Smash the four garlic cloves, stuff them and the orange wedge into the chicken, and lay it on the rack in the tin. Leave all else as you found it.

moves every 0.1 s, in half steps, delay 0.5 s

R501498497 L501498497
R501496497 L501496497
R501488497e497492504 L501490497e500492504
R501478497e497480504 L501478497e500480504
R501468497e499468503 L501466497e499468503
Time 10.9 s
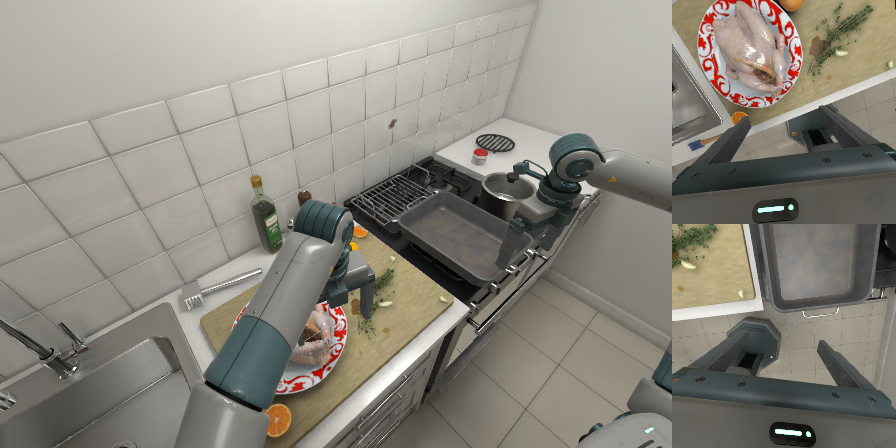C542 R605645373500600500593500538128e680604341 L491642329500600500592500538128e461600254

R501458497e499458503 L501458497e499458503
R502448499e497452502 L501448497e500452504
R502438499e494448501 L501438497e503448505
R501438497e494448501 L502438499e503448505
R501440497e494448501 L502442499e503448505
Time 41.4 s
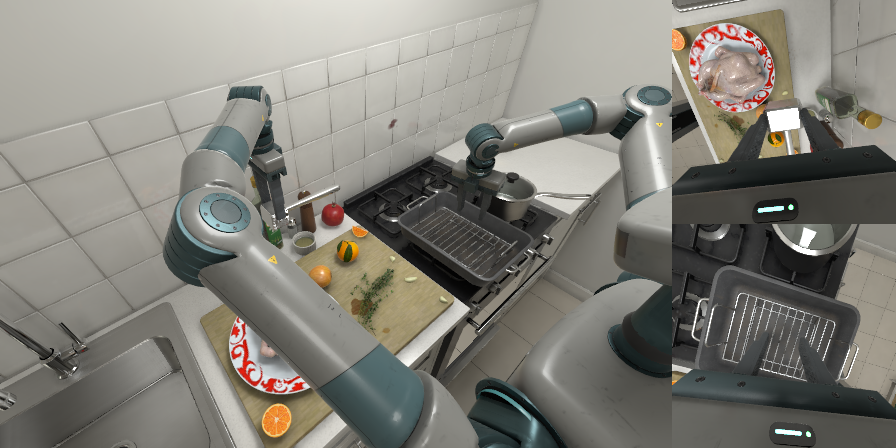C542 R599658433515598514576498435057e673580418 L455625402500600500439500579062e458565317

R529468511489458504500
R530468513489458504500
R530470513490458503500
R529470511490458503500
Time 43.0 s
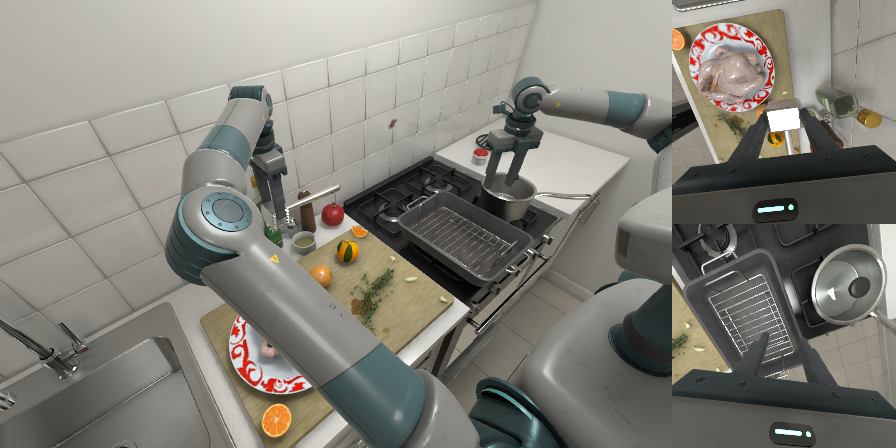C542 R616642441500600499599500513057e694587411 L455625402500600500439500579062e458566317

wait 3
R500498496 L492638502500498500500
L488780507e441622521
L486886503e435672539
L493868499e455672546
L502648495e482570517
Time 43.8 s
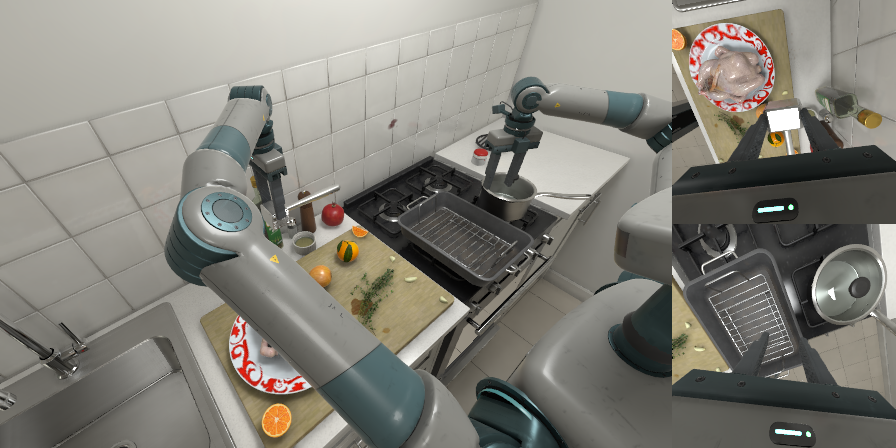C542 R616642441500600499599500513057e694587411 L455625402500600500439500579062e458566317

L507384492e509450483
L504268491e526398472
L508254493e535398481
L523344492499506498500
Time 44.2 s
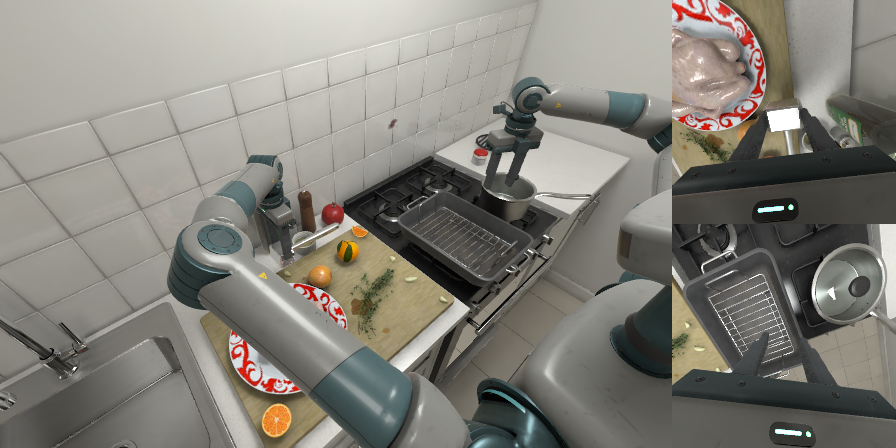C542 R616642441501600499599500513057e694587411 L452681405499600499438500579062e449590322

L543420495499516498500
L567466493499526498500
L588478490500534500500
L606474485500538500500
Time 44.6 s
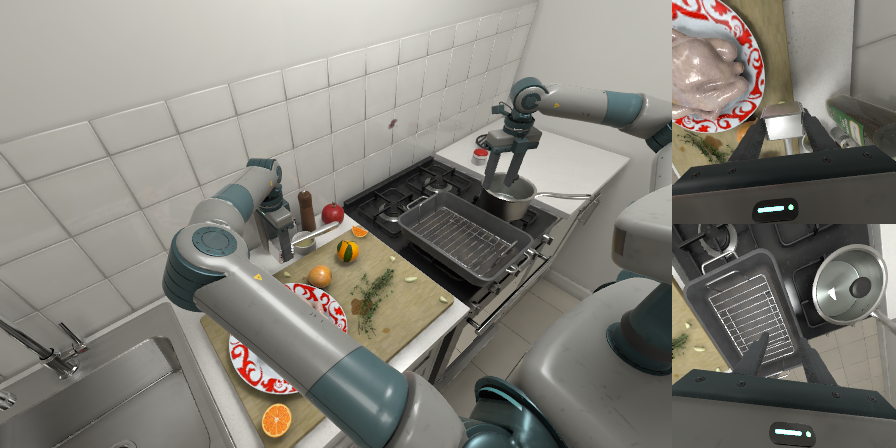C542 R616642441500600500599500513057e694587411 L453655403499600500439499579062e451578318

L618472482500542500500e522476511
L621474483501544497500e527474515
L622476485501546497500
L622476485501546497500
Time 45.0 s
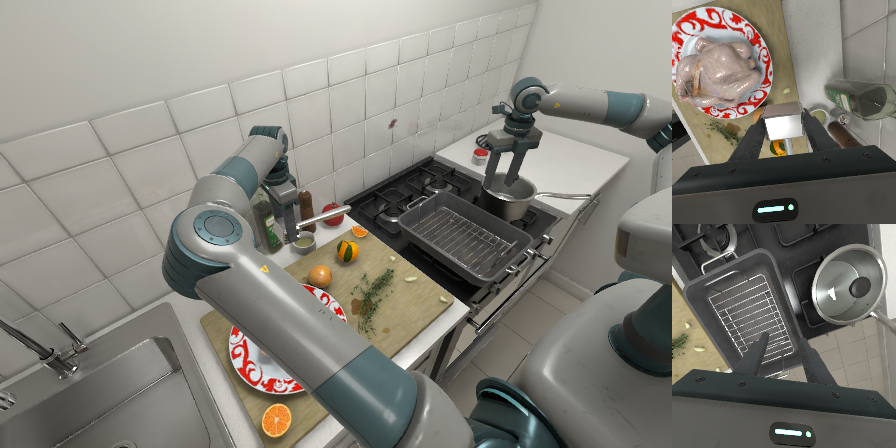C542 R616642441501600499599499513057e694587411 L463645403500600500450500587062e454572317

L622476485499546498500
L622474485499546498500
L624474484499546498500e542482534
L624474484501546497500e545480537
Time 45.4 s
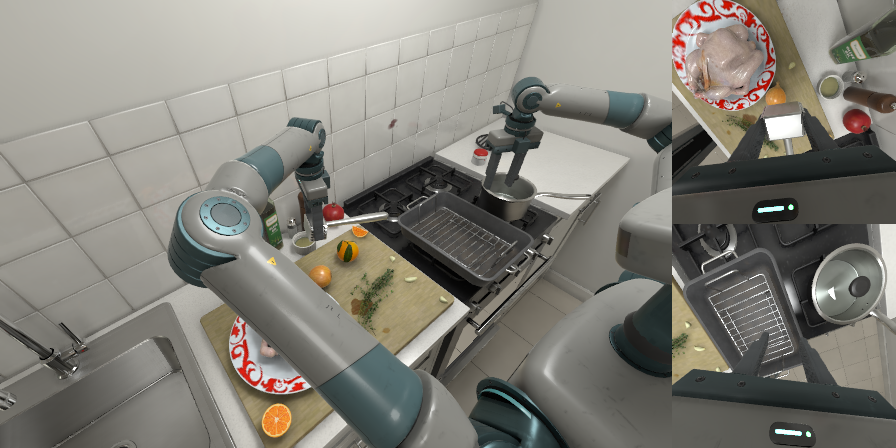C542 R616642441500600500599500513057e694587411 L485641400499600500475499597062e459567319

L624476484501544497500e548482537
L619476484499544498500e552486540
L617476483499544498500e555488541
L607478486499540498500
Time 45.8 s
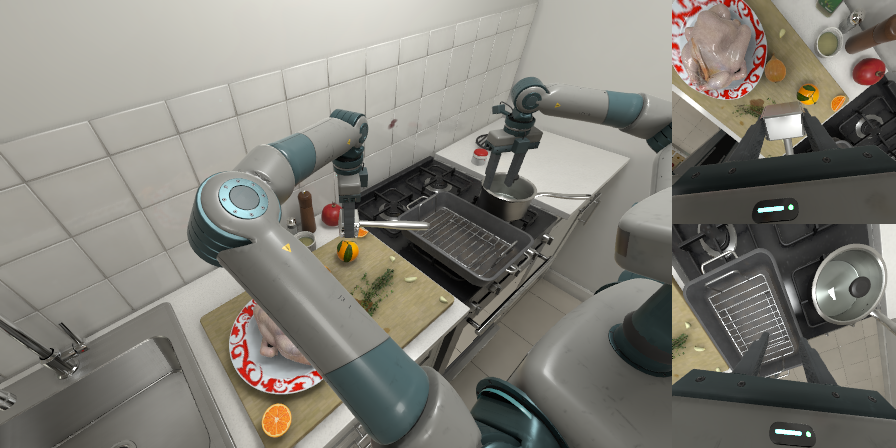C542 R616642441501600499599500513057e694587411 L507637398499600500504500600062e465563324

L595480486501536497500
L578484489501530497500
L562486488499524498500
L539490492499514498500
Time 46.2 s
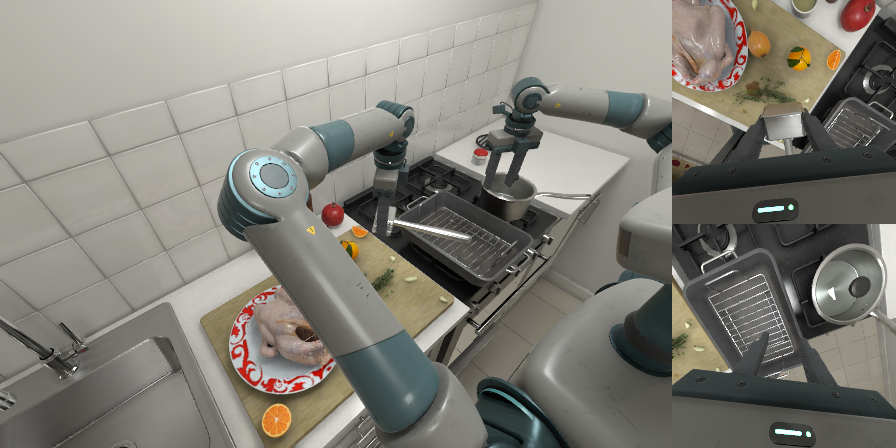C542 R616642441501600499599500513057e694587411 L529633395499600500532500595062e475559330

hold
hold
hold
hold
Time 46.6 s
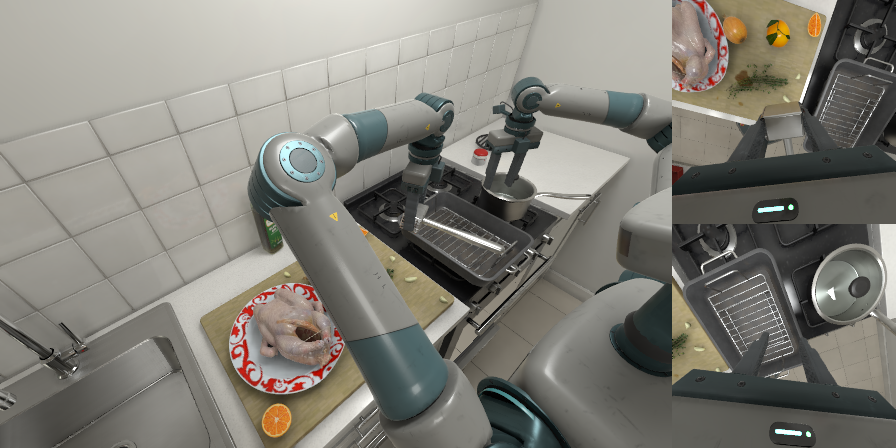C542 R616642441500600499599500513057e694587411 L545630394500600500551500586062e483558335

hold
hold
hold
hold
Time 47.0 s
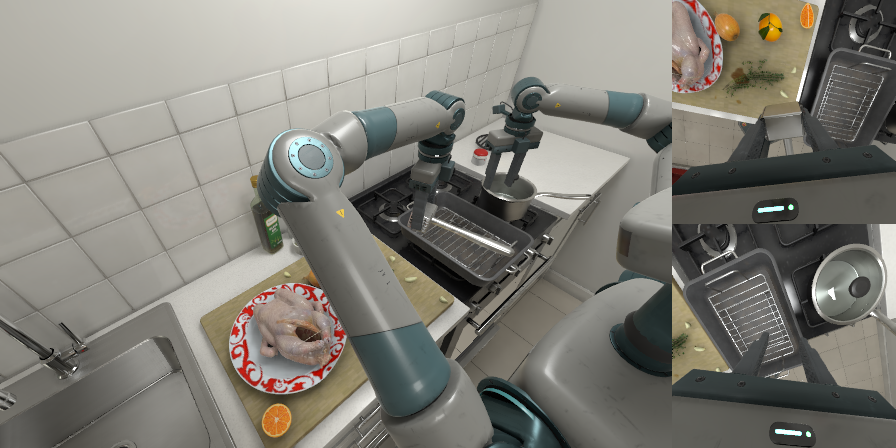C542 R616642441500600499599500513057e694587411 L547630393500600500553500585062e484558336

L496638497e484558537
L496778497e475622574
L495878496499502498500e480682605
L499862494e496694600
L503644489e497584540
L505384488501502497500e493442467
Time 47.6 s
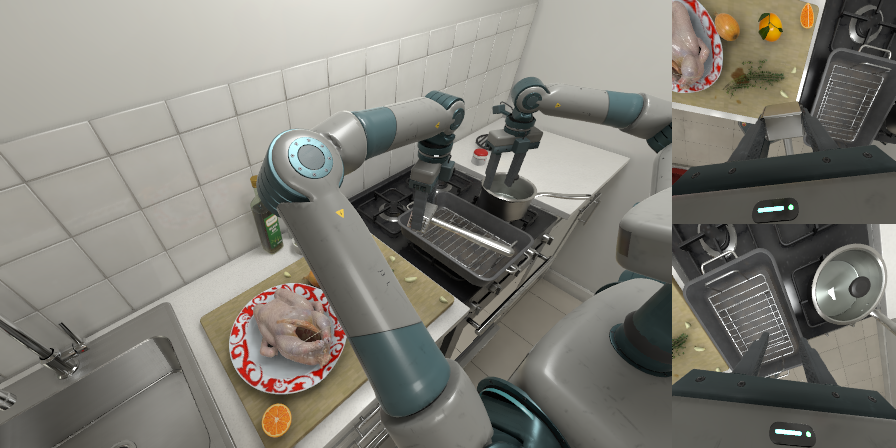C542 R616642441500600500599500513057e694587411 L547635394500600501552500585062e483560337

L502506487500500500490
L501510493500500500490
L499508498497500499490
hold
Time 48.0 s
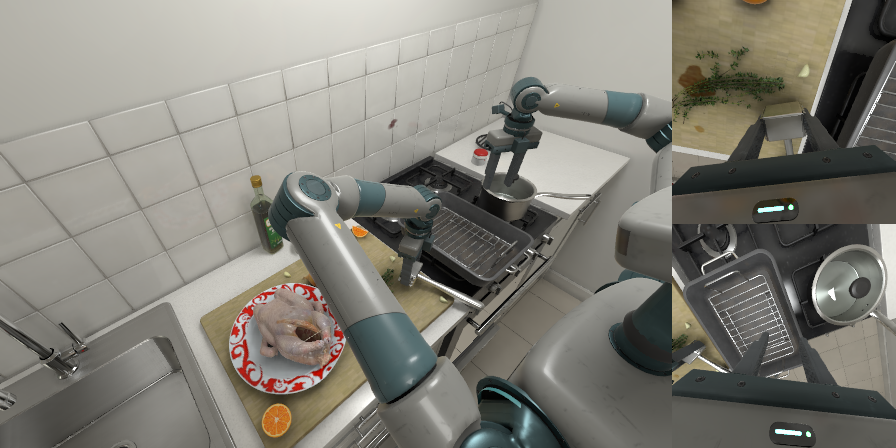C542 R615643442501600499599499513057e694587411 L546686395500600500553500585062e481584351

hold
L500468496
L500440496
L500410496
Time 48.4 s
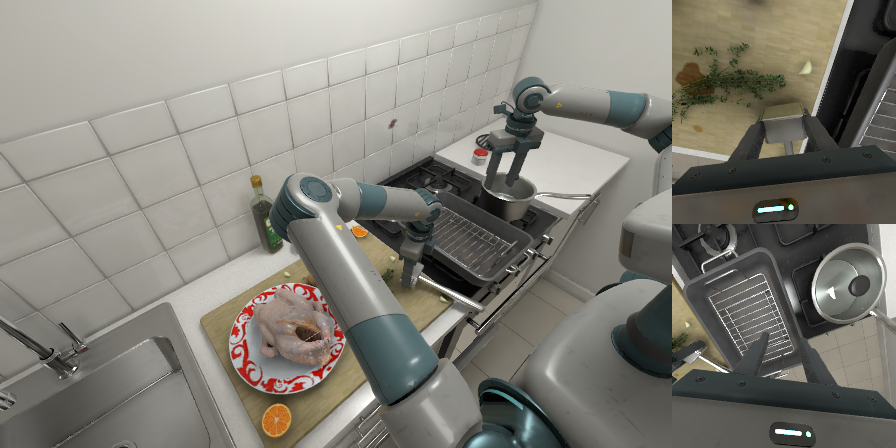C542 R616642441500600500599500513057e694587411 L546688394499600499553501585062e482585352

L500396496e499448473
L498382492500494500500e502436467
L494380485500486500500
L488404470501474502500
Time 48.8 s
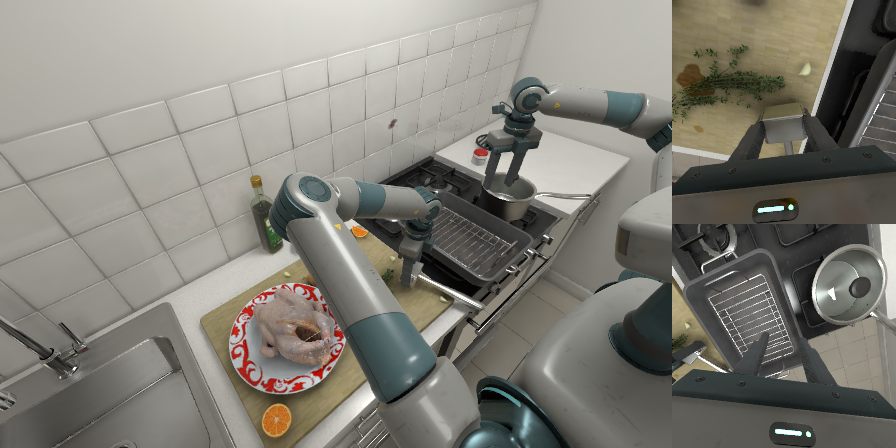C542 R616642441500600499599500513057e694587411 L546683394500600499553501585062e481583351

L483438457501464502500
L481472449499458503500
L480488447498456501500
L480496447498456501500e494470469
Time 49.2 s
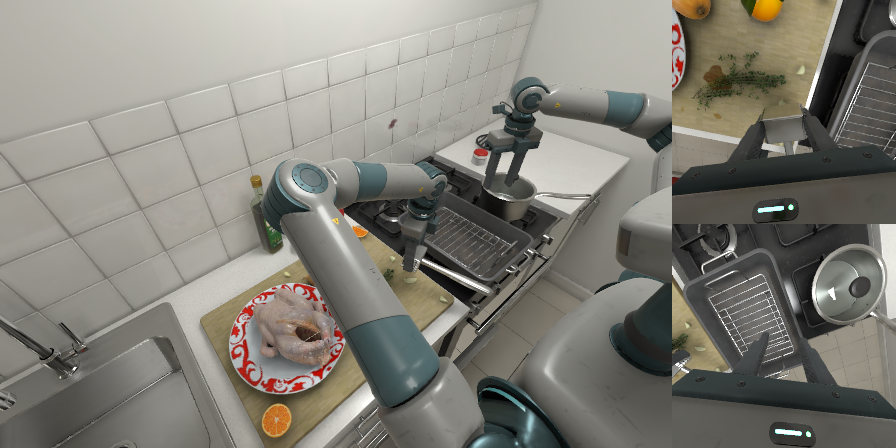C542 R616642441500600499599500513057e694587411 L546664393500600499550501587062e481571344

L481498449499456503500e494470469
L480498447499456503500e494472469
L480498447499456503500
L480498447499456503500
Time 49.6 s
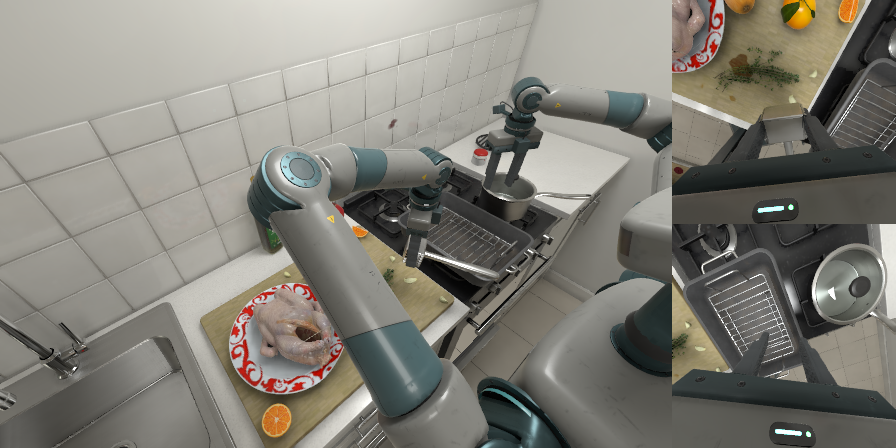C542 R616642441500600499599500513057e694587411 L543656385498600499527501596062e478564337

L480498447499456503500
L480498447501456502500
L480498447501456502500
L480498447501456502500e498472464
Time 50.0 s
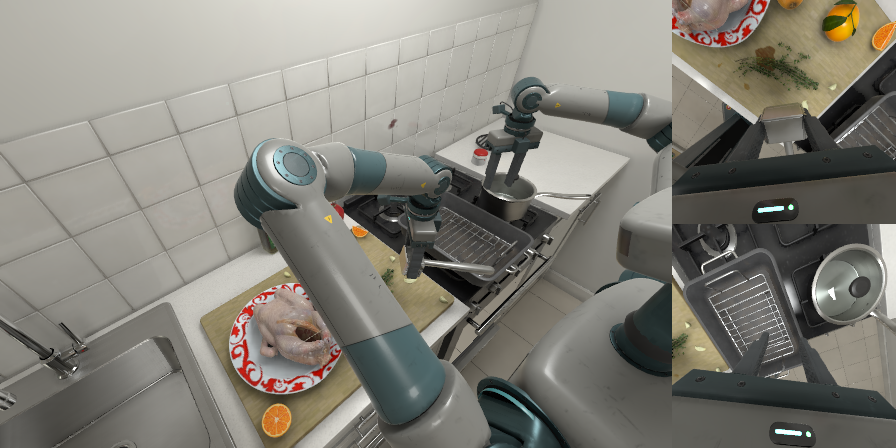C542 R616642441500600499599500513057e694587411 L539656376496600499499501600062e477557331

L480498447498456501500
L483506448498456501500
L482518451499458503500
L486544462501468502500
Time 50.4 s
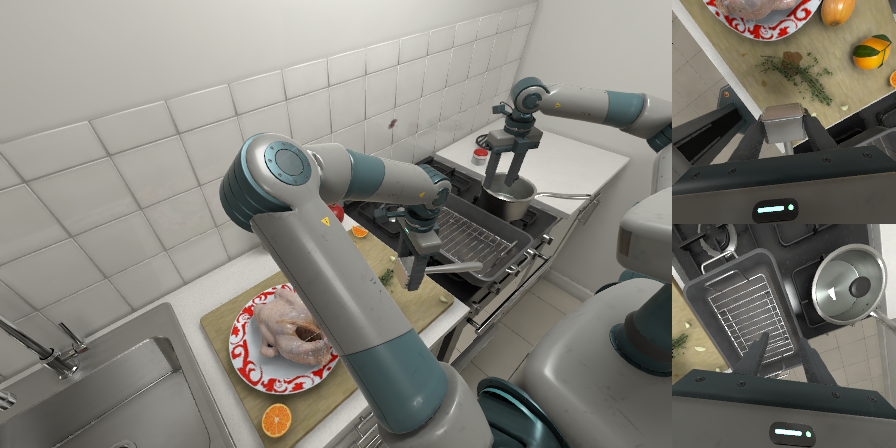C542 R616642441500600499599500513057e694587411 L535657367495600498471501596062e476553324

L490566474501480502500e507514526
L497574486500490500500e511524540
R499498498 L498564492
L500538496
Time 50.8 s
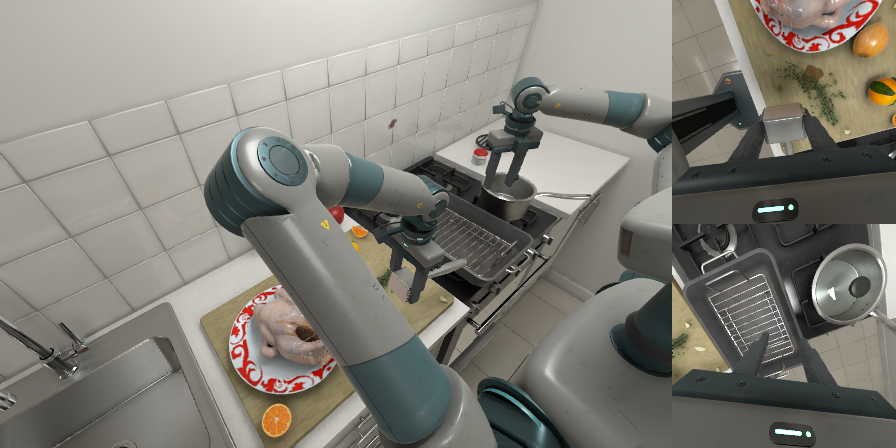C542 R616642441500600499599500513057e694587411 L532658359495600496446501584062e476548319

hold
hold
hold
hold
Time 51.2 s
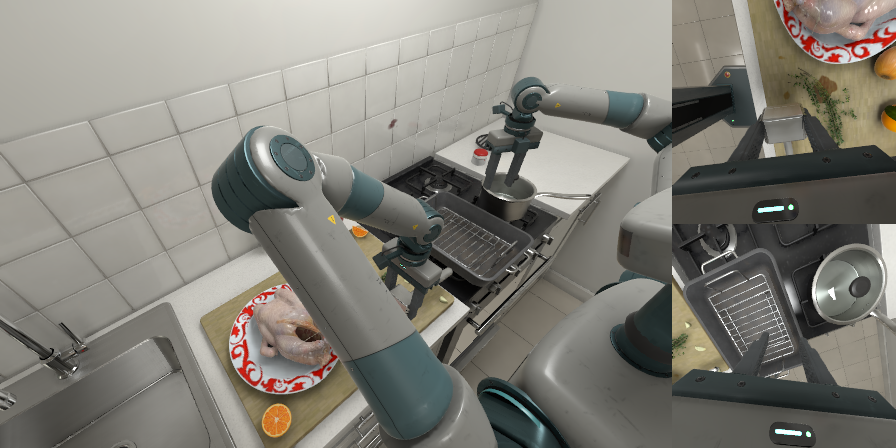C542 R616642441500600499599500513057e694587411 L531671356494600495438500579062e478551324

hold
hold
L499498498
L500498500
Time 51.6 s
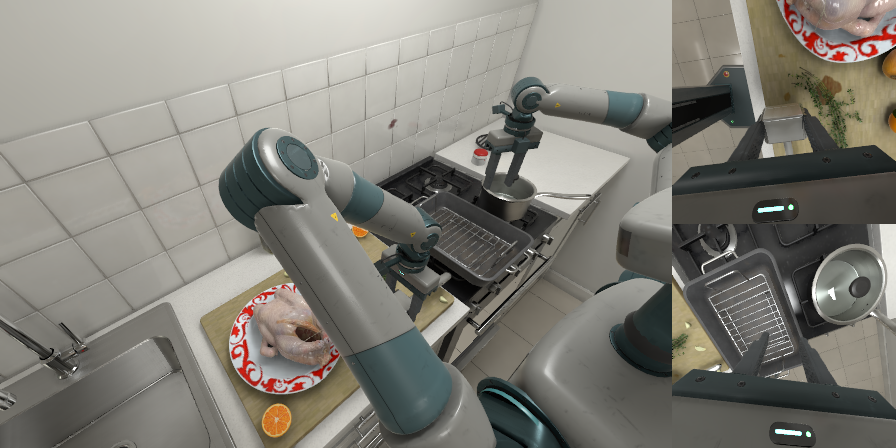C542 R616642441500600500599500513057e694587411 L531673355494600495438500579062e478552325

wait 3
L499522494506500494500
L495546491510500490500
L493560488511500487500e455552509
L495560491511502487500e440570511
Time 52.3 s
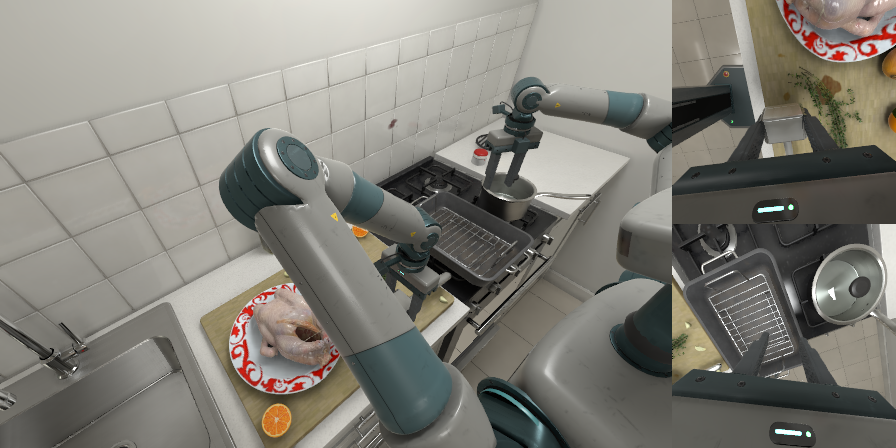C542 R616642441500600499599500513057e694587411 L531673356494600495438500579062e478552325

L496554493508502489500e442584514
L499548494505500493510e451578516
L500530496503500496508e470556512
Le485530506
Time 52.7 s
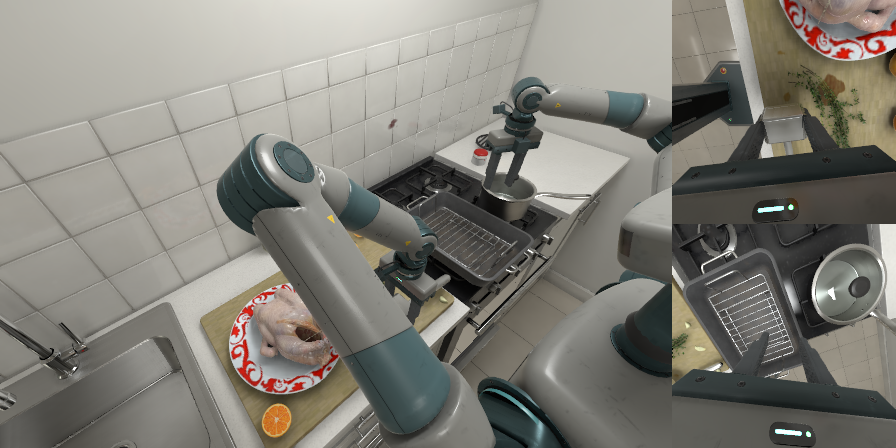C542 R616642441500600499599500513057e694587411 L530680355499600500438500579062e474556326

hold
hold
hold
L499496498499500503500
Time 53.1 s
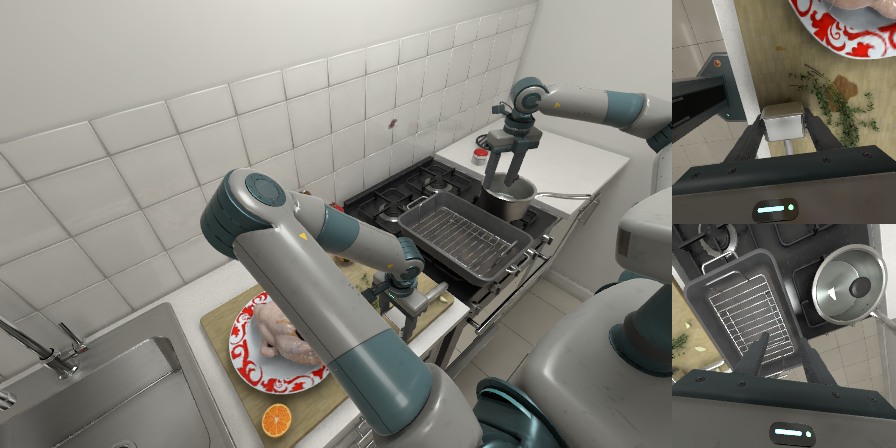C542 R616642441500600499599500513057e694587411 L530689354504600503439500579070e465569329

L503484501497500506500
L506468503492500511500
L508460502489500513500
L507462501489500513500
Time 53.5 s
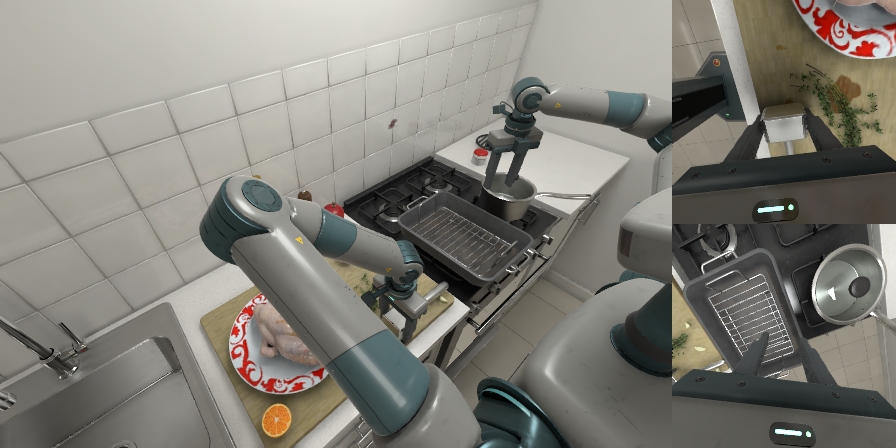C542 R616642441500600500599500513057e694587411 L530689354504600503439500579070e464570329

L504474500491500509500
hold
hold
L498498497500500500460
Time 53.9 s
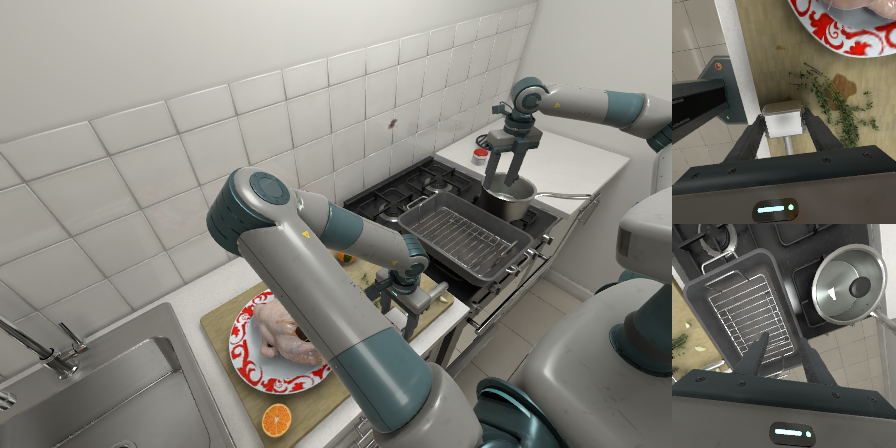C542 R616642441500600499599500513057e694587411 L531685355498600499439500579070e469566331

L498498497500500500460
L499498498500500500460
L501498497500500500490
L501498497501500502490
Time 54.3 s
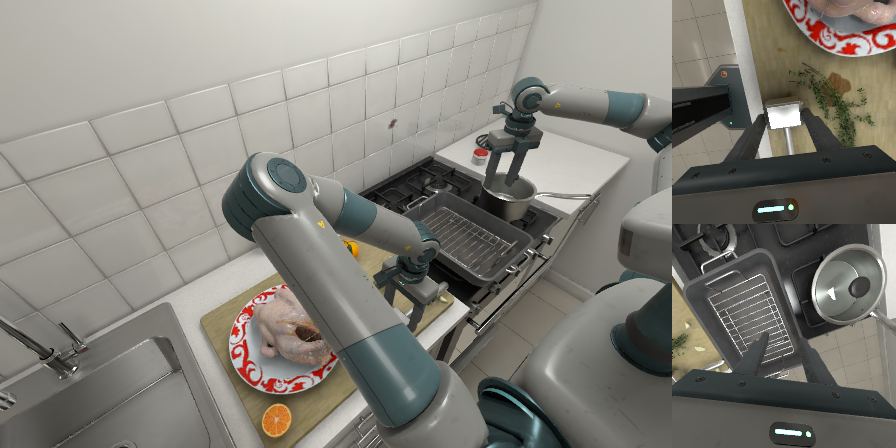C542 R616642441500600499599500513057e694587411 L531682356494600495439500579070e473563332

L499498498501500502490
L499496498
L499480498502500499500
L498460497
L499440498503500496500e488470458
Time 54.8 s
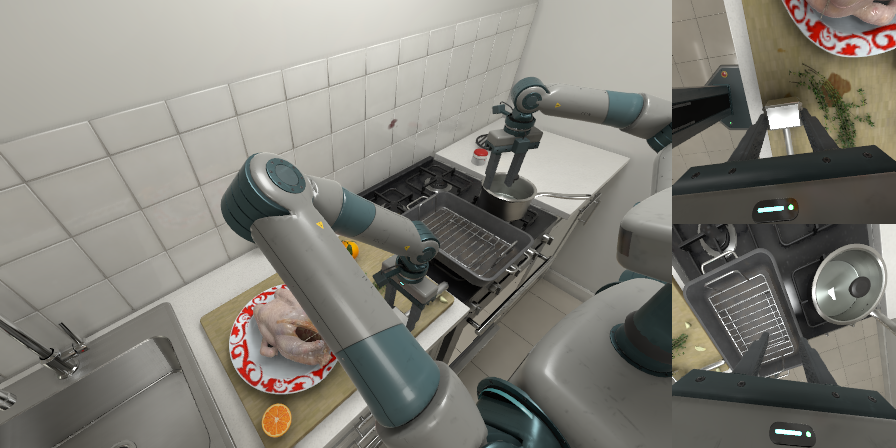C542 R616642441500600499599500513057e694587411 L531682356494600495439500579062e473563332

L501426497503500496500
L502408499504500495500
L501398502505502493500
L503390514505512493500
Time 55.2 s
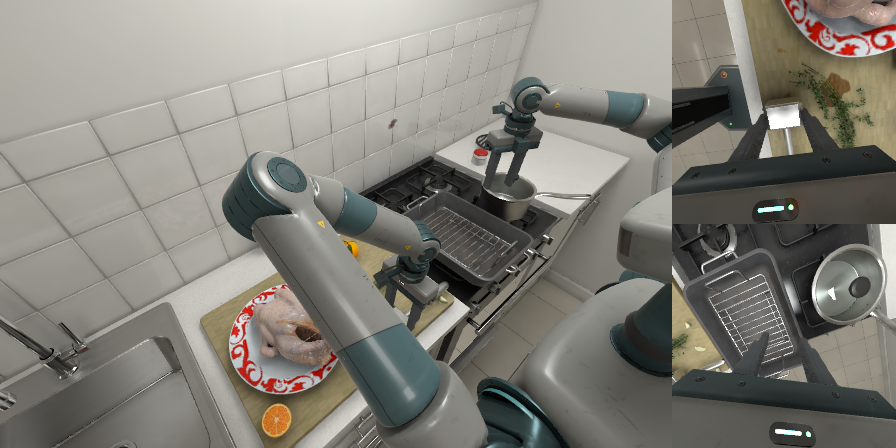C542 R616642441500600499599500513057e694587411 L531680356494600496439500579062e473562330

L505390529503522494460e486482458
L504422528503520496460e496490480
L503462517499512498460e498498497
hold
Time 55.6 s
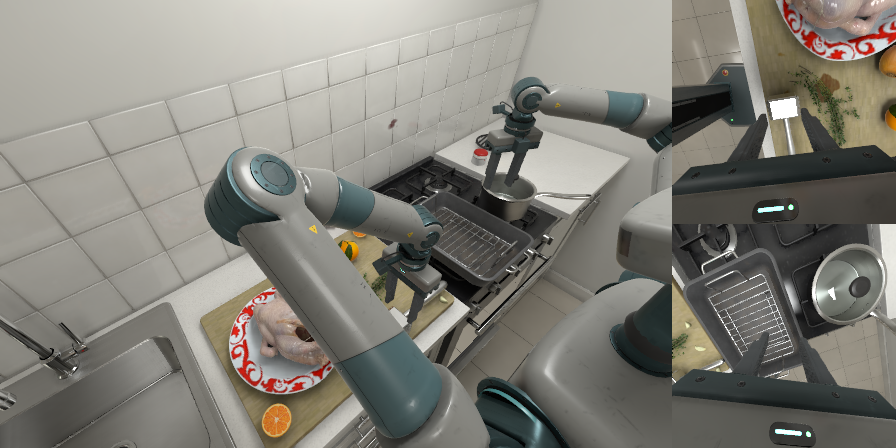C542 R616642441500600499599500513057e694587411 L531666356496600498439499579055e469555320

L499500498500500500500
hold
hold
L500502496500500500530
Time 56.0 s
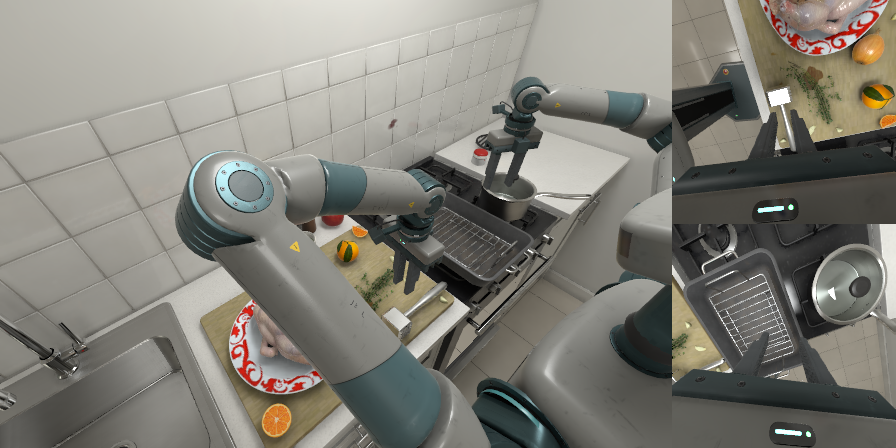C542 R616642441500600500599500513057e694587411 L532649360500600501448499585000e468552314

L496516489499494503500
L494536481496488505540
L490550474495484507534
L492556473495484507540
